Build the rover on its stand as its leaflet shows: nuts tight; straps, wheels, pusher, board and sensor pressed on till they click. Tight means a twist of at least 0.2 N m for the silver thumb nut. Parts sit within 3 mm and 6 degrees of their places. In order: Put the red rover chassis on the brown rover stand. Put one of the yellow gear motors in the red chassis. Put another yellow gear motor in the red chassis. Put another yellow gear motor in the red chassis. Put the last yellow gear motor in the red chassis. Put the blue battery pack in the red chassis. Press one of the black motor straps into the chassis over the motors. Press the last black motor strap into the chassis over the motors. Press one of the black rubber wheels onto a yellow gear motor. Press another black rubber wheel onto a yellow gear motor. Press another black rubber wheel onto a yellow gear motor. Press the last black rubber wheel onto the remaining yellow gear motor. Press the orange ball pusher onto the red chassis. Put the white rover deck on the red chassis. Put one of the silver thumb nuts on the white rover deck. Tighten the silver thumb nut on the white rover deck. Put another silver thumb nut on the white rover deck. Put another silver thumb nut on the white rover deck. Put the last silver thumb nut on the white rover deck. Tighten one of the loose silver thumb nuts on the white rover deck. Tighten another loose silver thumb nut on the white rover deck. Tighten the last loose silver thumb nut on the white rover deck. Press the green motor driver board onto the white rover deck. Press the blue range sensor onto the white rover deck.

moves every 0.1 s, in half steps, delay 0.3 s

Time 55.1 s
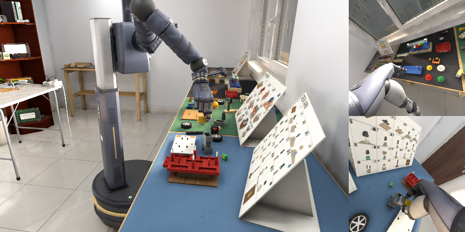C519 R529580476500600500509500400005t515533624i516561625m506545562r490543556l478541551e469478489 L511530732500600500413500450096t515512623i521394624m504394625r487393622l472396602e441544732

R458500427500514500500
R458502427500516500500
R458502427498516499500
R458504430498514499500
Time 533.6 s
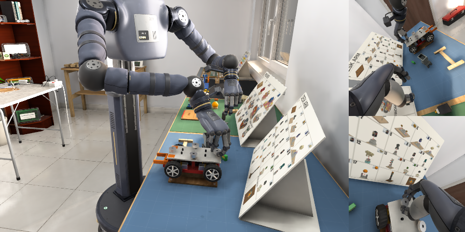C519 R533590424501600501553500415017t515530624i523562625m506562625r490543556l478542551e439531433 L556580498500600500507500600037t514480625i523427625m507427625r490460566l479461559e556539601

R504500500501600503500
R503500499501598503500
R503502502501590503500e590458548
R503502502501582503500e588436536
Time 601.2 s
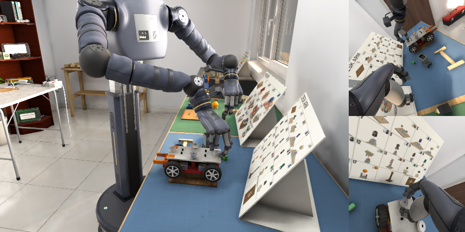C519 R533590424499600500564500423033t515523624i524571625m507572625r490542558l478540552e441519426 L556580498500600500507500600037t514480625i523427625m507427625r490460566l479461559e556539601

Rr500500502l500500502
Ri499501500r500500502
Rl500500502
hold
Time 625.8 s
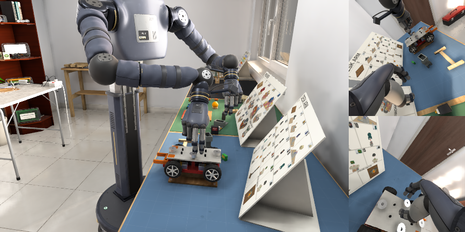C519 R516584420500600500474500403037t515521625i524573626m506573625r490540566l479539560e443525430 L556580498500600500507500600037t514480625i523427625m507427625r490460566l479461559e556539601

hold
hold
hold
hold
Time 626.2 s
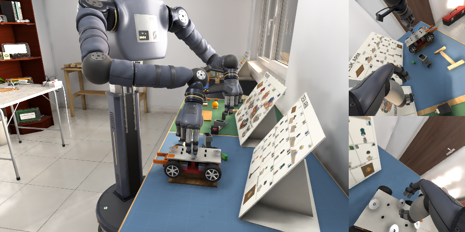C519 R513584420499600500474500403037t515521625i524573626m506573625r490540566l479539560e442524430 L556580498500600500507500600037t514480625i523427625m507427625r490460566l479461559e556539601

R500510500
R500522500
R500528500
R500524500
R500514500
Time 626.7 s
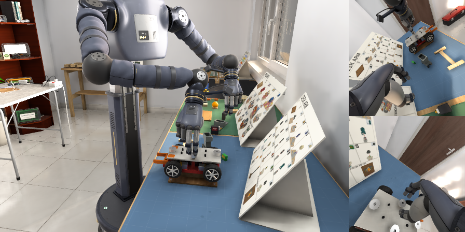C519 R514586420499600500474500403037t515521625i524573626m506573625r490540566l479539560e442525430 L556580498500600500507500600037t514480625i523427625m507427625r490460566l479461559e556539601

hold
hold
hold
R500500500501498498500
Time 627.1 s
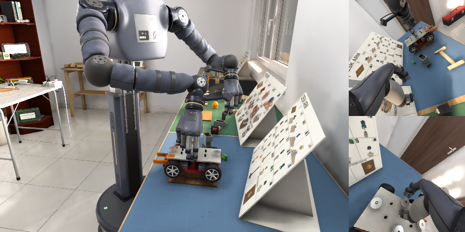C519 R514590420499600500474500403037t515521625i524573626m506573625r490540566l479539560e442527431 L556580498500600500507500600037t514480625i523427625m507427625r490460566l479461559e556539601

R498498499501492498500
R497496501500478500500
R498496499498446499500
R498498499500416500500e435466465
R498498499500400500500
R497500501501396498500
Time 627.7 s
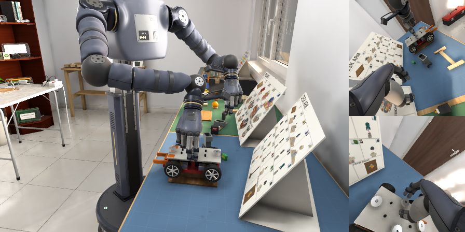C519 R514589420500600500487500401038t515521625i524573626m506573625r490540566l479539560e437525428 L556580498500600500507500600037t514480625i523427625m507427625r490460566l479461559e556539601

R496500500501396498500e431454474
R498498499500398500500
R498498499501408498500
R498500499503416499500e485444482
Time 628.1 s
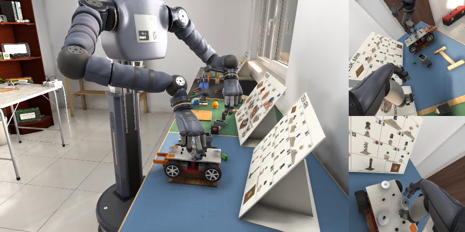C519 R513589419499600500549500413038t515521625i524573626m506573625r490540566l479539560e425519423 L556580498500600500507500600037t514480625i523427625m507427625r490460566l479461559e556539601

R499500497501428498500
R502496497501444498500
R501498498501456498500
R502498497501460498500
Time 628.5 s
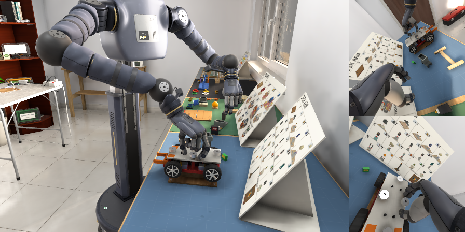C519 R513590420499600500594501466038t515521625i524573626m506573625r490540566l479539560e417508419 L556580498500600500507500600037t514480625i523427625m507427625r490460566l479461559e556539601

R500500496500460500500
R501498498500458500500e500524504
R500500500500450500500e490556513
R498500499500442500500e497562517
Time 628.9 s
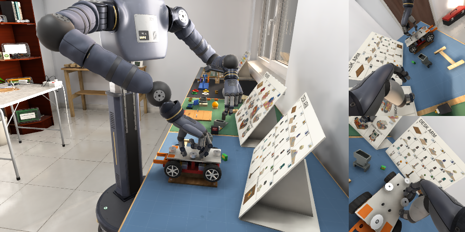C519 R513589419500600500600500506038t515521625i524573626m506573625r490540566l479539560e422498417 L556580498500600500507500600037t514480625i523427625m507427625r490460566l479461559e556539601

R500498500500438500500e515560518
R500500500500426500500
R501502498500410500500
R503500499500400500500
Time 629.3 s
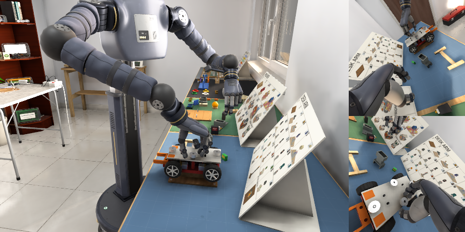C519 R513589419500600500590500544038t515521625i524573626m506573625r490540566l479539560e422511420 L556580498500600500507500600037t514480625i523427625m507427625r490460566l479461559e556540601

R503500499500396500500
R503498499499396502500
R503498499499398502500
R503500499497424501500
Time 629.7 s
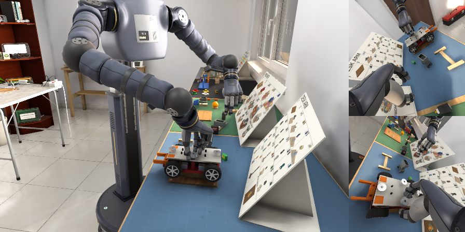C519 R513589419500600500551500586038t515521625i524573626m506573625r490540566l479539560e435515423 L556580498500600500507500600037t514480625i523427625m507427625r490460566l479461559e556540601

R500502500496456502500
R498502496496480502500
hold
hold
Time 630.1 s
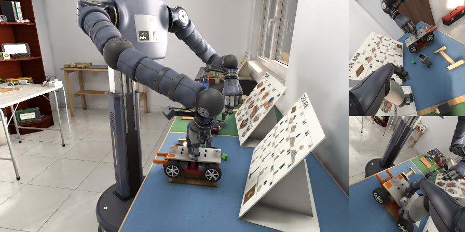C519 R514589419501600501483499599038t515521625i524573626m506573625r490540566l479539560e459514432 L556580498500600500507500600037t514480625i523427625m507427625r490460566l479461559e556540601

hold
hold
hold
hold
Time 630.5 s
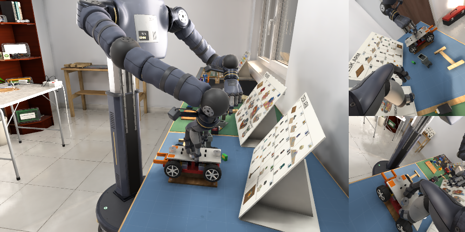C519 R513590418500600500475500597038t515521625i524573626m506573625r490540566l479539560e462514434 L556580498500600500507500600037t514480625i523427625m507427625r490460566l479461559e556540601

R500500500t500509500i500491500m500491500
Rt500504499i500498499m500498499
Rt501515497i499493499m500493498r500500498l500501498
R500500500500502500500t500504500i500495500m500495500r500499500l500501500
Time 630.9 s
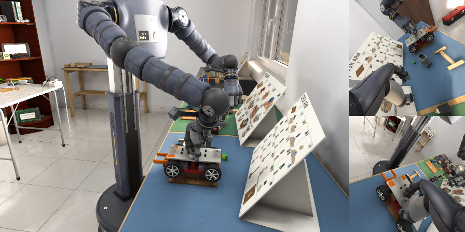C519 R513590418500600500475500597037t515521625i524573626m506573625r490540566l479539560e462514434 L556580498500600500507500600037t514480625i523427625m507427625r490460566l479461559e556540601

R500500500500508500500t500501501i500497501m500497501r500500501
R500500500500516500500t500498500m500501500r500500501l500500501
R498500499500532500500t501512496i499494497m500495497r500501498l500500499e467498477
R498500499500550500500t502524491i498488496m499489495r500500497l500500497
